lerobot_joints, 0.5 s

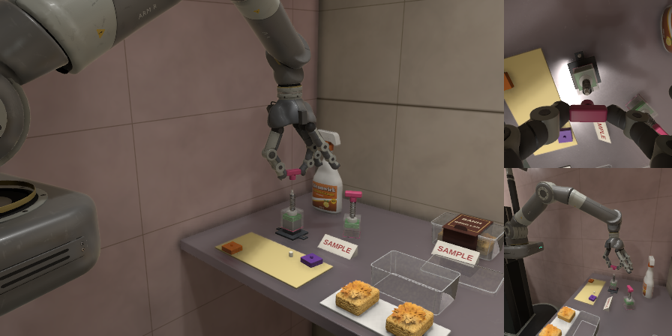R joints 14 54 23 68 -42 71 23, 760 -28 177, 4 -3 -100, 84 -54 5, 35, tips 0 -30 176, 30 95 176, 0 28 178, -30 107 171. Torso joints 771. Camera -133 -489 454, 81 53 -26, 54 -84 -2
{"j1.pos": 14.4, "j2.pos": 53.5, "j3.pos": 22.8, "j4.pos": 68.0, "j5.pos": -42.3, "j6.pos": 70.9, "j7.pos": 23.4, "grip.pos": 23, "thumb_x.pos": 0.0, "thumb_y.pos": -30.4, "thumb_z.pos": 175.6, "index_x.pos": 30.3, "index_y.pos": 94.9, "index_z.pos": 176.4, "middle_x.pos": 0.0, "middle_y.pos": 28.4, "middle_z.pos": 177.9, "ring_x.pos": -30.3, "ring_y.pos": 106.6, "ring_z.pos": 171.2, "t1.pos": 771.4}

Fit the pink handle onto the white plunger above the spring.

{"j1.pos": 18.9, "j2.pos": 55.7, "j3.pos": 30.4, "j4.pos": 68.3, "j5.pos": -48.1, "j6.pos": 70.5, "j7.pos": -10.2, "grip.pos": 13, "thumb_x.pos": 0.0, "thumb_y.pos": -15.4, "thumb_z.pos": 170.6, "index_x.pos": 30.3, "index_y.pos": 94.5, "index_z.pos": 176.6, "middle_x.pos": 0.0, "middle_y.pos": 5.5, "middle_z.pos": 169.9, "ring_x.pos": -30.3, "ring_y.pos": 108.2, "ring_z.pos": 170.5, "t1.pos": 771.3}
